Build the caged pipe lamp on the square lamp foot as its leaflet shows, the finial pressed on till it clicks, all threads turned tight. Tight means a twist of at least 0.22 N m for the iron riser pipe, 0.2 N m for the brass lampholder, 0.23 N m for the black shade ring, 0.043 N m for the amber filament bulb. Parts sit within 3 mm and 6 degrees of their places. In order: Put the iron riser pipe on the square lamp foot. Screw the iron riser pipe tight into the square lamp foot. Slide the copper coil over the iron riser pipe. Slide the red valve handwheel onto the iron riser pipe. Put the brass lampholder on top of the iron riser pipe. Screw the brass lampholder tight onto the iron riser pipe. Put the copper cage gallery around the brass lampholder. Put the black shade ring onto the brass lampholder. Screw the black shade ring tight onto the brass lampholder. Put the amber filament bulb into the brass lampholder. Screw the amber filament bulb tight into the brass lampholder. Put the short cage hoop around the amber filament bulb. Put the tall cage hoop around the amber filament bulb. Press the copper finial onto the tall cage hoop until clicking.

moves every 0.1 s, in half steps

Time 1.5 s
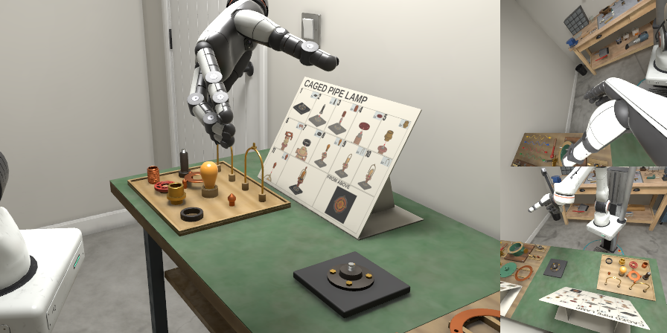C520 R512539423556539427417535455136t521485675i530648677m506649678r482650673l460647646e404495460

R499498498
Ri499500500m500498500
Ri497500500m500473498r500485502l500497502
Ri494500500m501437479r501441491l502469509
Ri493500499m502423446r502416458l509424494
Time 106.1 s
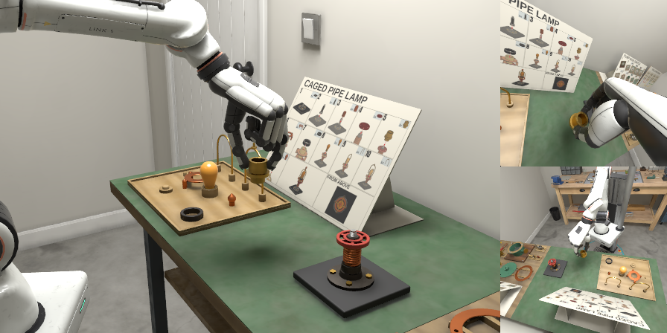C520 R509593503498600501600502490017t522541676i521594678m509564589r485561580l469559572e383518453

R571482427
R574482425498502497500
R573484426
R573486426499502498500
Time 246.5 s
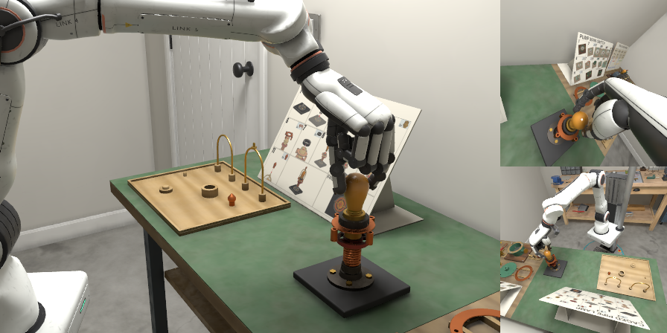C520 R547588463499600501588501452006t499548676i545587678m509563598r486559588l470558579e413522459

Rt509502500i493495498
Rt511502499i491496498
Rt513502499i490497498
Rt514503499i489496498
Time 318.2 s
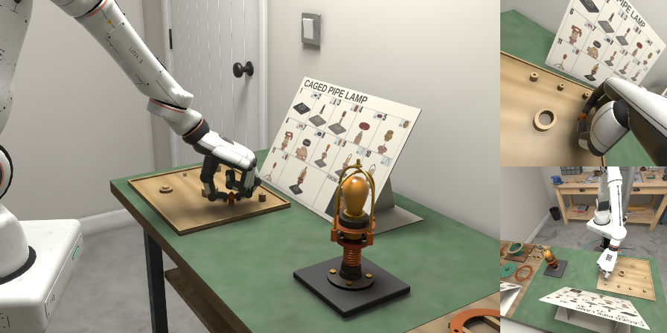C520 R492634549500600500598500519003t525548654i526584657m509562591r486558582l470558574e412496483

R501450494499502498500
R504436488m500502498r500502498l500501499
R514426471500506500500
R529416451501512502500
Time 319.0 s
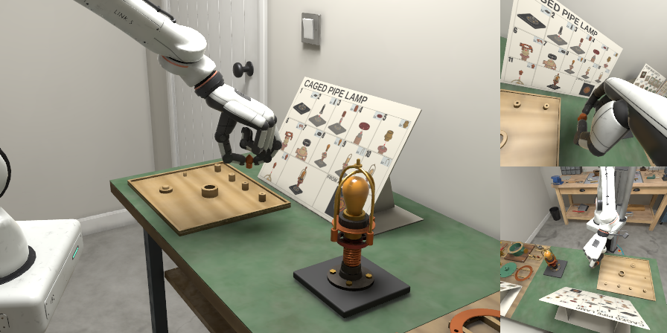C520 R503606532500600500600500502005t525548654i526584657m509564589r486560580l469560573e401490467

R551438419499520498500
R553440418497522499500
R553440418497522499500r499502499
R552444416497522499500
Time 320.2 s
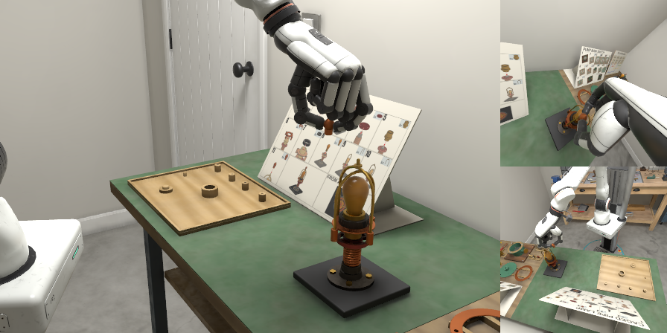C520 R537571477499600501589501454005t525548654i526584657m509564589r485561579l469560572e406490460

R553478415499524498500
R547500424497520499500
R529520454496512498500
R512530482
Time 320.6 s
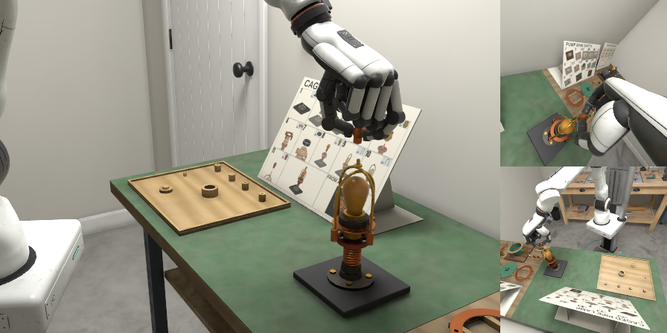C520 R547571462499600501582501442005t525548654i526584657m509564589r485561579l469560572e415493460

R499524498
R497510499
R497500499
R497500499
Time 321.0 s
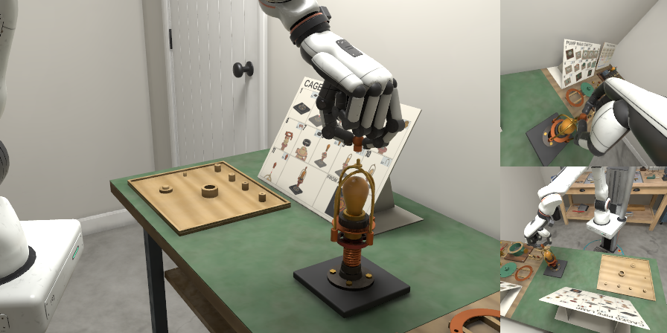C520 R547574462500600500582500442005t525548654i526584657m509564589r485561579l469560572e415493460

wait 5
R497498499
hold
hold
hold
R497500499
R498504501
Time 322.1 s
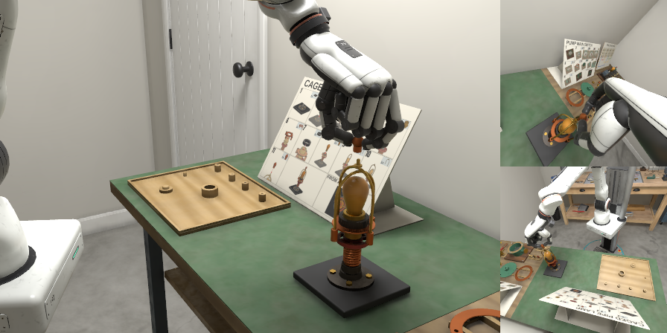C520 R547574462500600499582499442005t525548654i526584657m509564589r485561579l469560572e415493460

R499508503
R498510501
R497508499
R499506498
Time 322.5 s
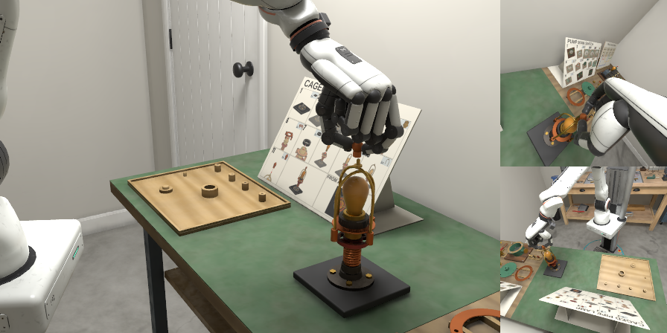C520 R547576463500600499582500442005t525548654i526584657m509564589r485561579l469560572e416493460

R499504498
R496504498
R496504498
R497504499
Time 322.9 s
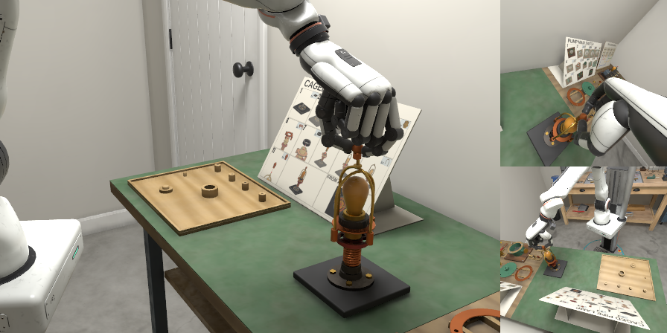C520 R547577463501600499582499442004t525548654i526583656m509564589r485561579l469560572e416493460

R497498499
hold
hold
R499498498
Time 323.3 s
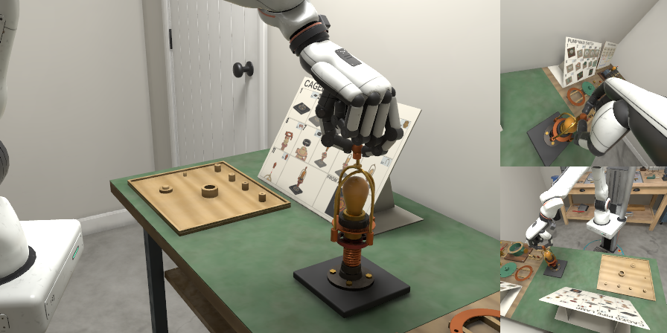C520 R547577463500600499582499442004t525548654i526584657m509564589r485561579l469560572e416493460

hold
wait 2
R497496499
R497492499
R498492497
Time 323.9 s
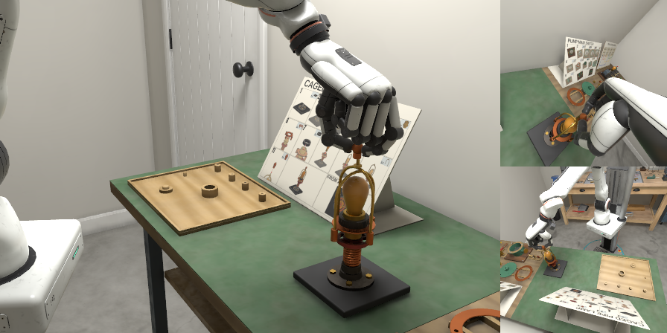C520 R547577463500600499582500442004t525548654i526584657m509564589r485561579l469560572e416493460

R499494496
R499500496
R501502497
R499504498
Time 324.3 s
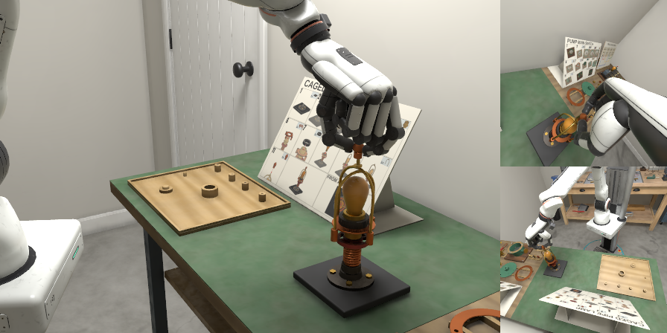C520 R547577462500600499582500442004t525548654i526584657m509564589r485561579l469560572e416493460

R497504499
R496504498
R497504499
R497504499
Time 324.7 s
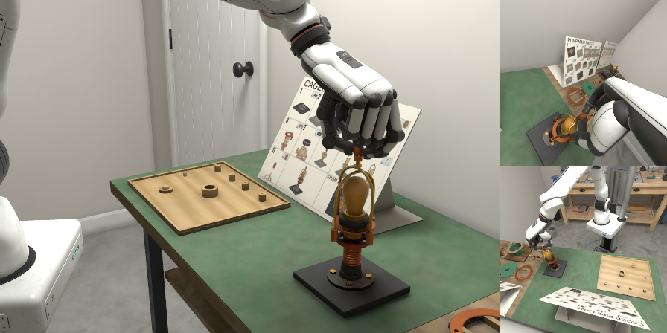C520 R547578462500600499582499442004t525548654i526584657m509564589r485561579l469560572e416493460

R497504499
R498504497
R499504498
R497504499
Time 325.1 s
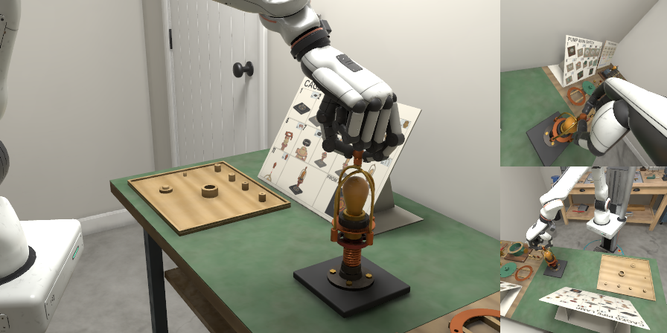C520 R547579462500600500582500442004t525548654i526584657m509564589r485561579l469560572e417493460

R497502499
hold
R497498499
hold
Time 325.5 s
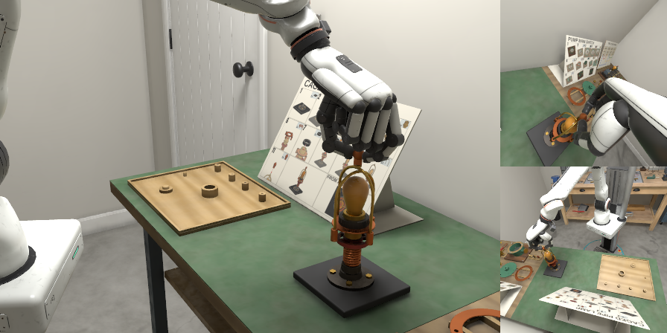C520 R547579462500600499582499442004t525548654i526584657m509564589r485561579l469560572e417493460

hold
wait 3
Rt501510496i502489494m500500501r500500501
R496498498t501516493i503484491
R495498496i503483491
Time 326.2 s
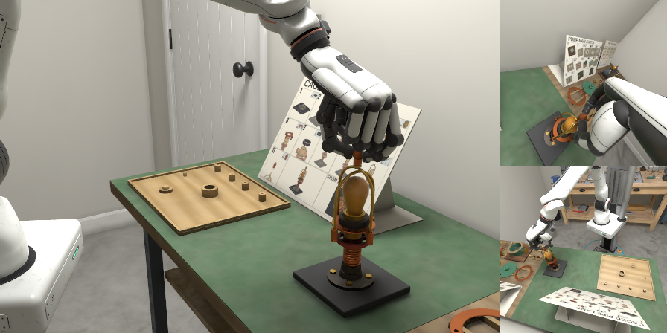C520 R547580462500600499582500442004t525548654i526583656m509564590r486561580l469560573e417493460

R495498496t501517493
Rt502517493m500500499r500500499
R496500498
R496502498
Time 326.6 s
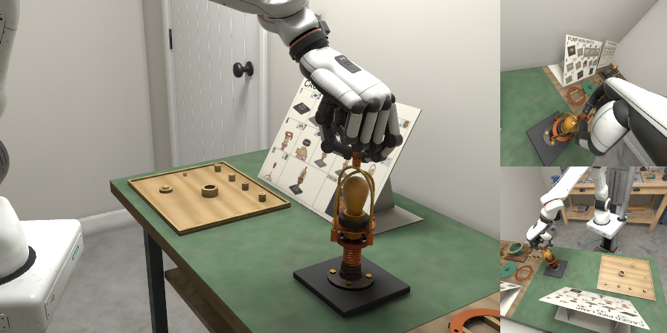C520 R547580462500600500582499442003t524549654i526583656m509564589r486561580l469560573e416493460

R498504497
R499506498
hold
R497508499
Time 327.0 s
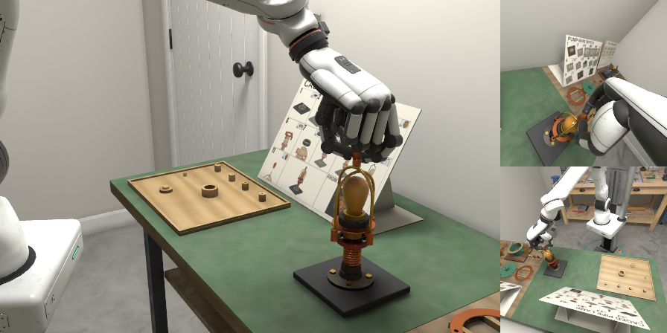C520 R547580462501600500582499443003t524549653i526583656m509564589r486561579l469560572e416493460

R496510498
R496512498
hold
R497514499
hold
R496516498
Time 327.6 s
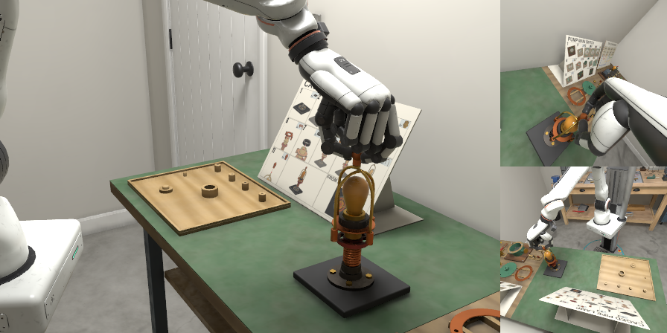C520 R547580462501600500582499443003t524549653i526583655m509564589r486561579l469560572e416493460

R496518498
R496518498t503516494
R497518499
R497520499
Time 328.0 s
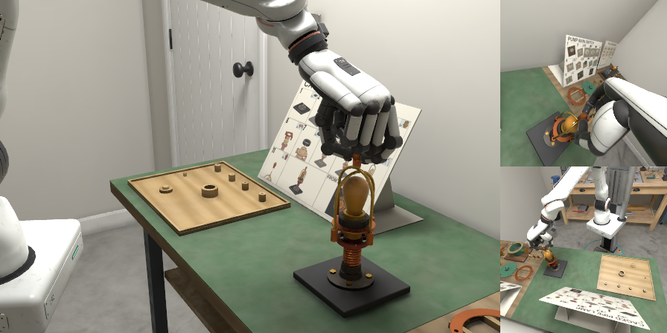C520 R547580462501600500582499443003t524549653i526583655m509564589r486561579l469560572e416493460

R496522498
hold
R496524498
hold
R499500498500500500500
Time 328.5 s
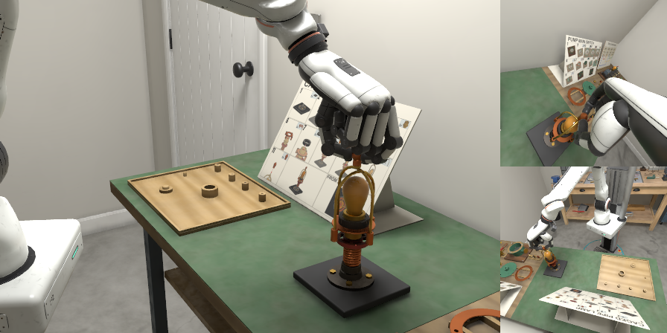C520 R547581462502600500582498443003t524549652i526582655m509564589r486561579l469560572e416493460

R497500499499500503500
hold
hold
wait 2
R495502496
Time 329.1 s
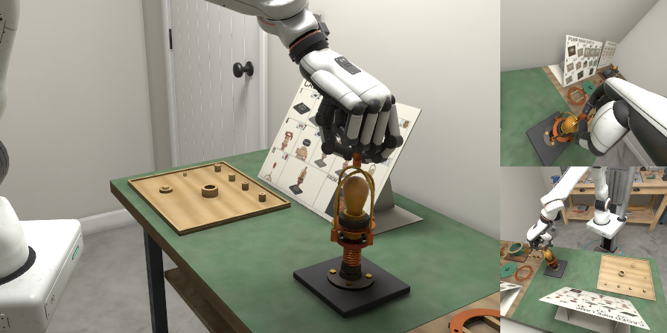C520 R547580462501600499582499443003t524549653i526583656m509564589r486561579l469560572e416493460

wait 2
R496502498
hold
Rt502513495i503487494
Rt501504498i501495498
Rt500499500i499500500
Rt500499500i499501500
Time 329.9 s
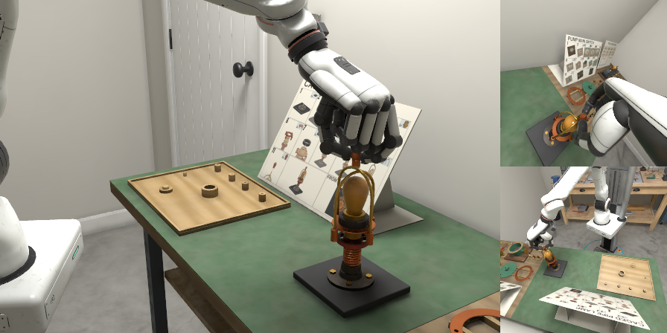C520 R547580462501600499582499443005t524547654i526583656m509564589r486561579l469560572e416493460

Rt500499500i500502500
Rt500498500i500502500
Rt500494500i499507500m500499503r500499502l500499502
Rt500492501i498510500m500499508l500500504
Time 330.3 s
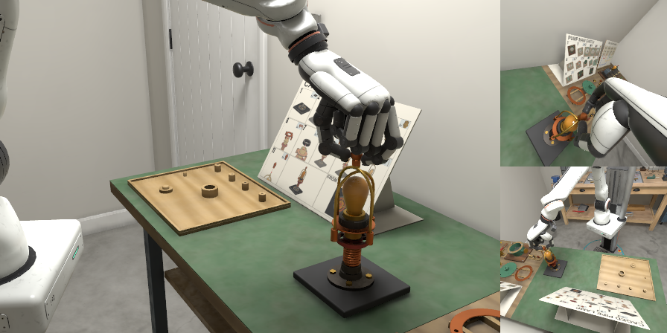C520 R546581462500600499582499443010t524544653i525587656m509564590r486561580l469559573e416493460

Rt500495501i499507500m500497511r500497508l500498505
Rm500498510r500498506l501497508
Rm499500508r500499504
Rr500500503l501500503
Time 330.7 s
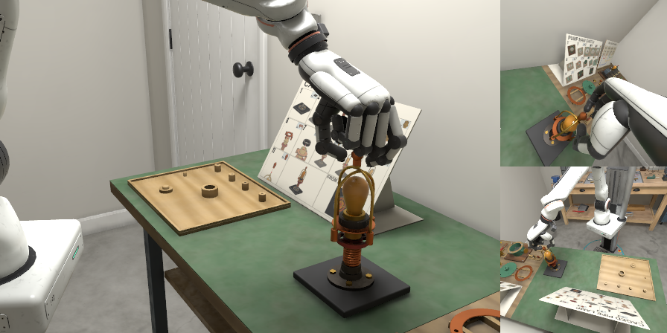C520 R546581462500600499582499443017t524539654i524594656m509561602r486558587l469556581e416493460

Rr500500503l501500502
Rm500500501l501500502
Rm500500501r500500503
Rr500500503l501499502
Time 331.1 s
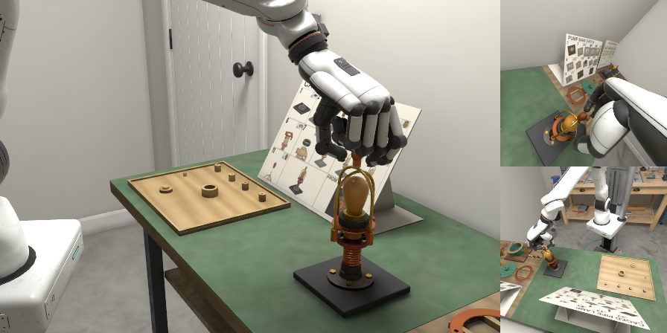C520 R546581462500600499582499443017t524539654i524594656m509562605r486558590l470556583e416493460

hold
Rr500499502
R497484499
R497462499t501499500i500501500
